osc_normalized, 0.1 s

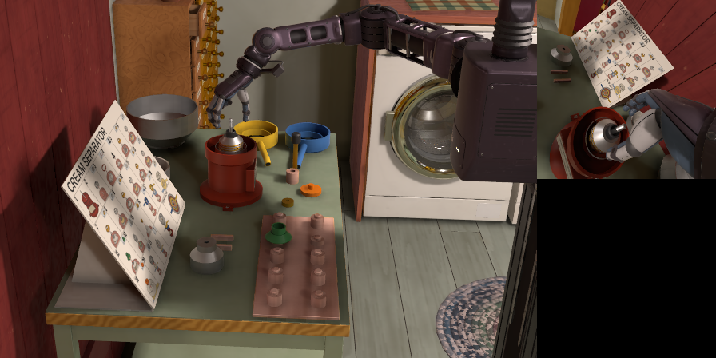R 581 -343 185, 0 2 -100, 86 50 1, 63, tips 12 1 105, 20 76 106, 5 77 105, -8 35 48, -18 35 43. Base. Camera 418 1341 892, 4 -89 -45, -100 -5 2

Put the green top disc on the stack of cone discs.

[-0.003, -0.006, 0.048, 0.000, 0.000, 0.000, -0.68, 0.000, 0.000, 0.000, 0.000, 0.000, 0.000, 0.000, 0.000, 0.000, 0.000, 0.006, 0.010, 0.000, -0.002, 0.010, 0.000, 0.000, 0.000]
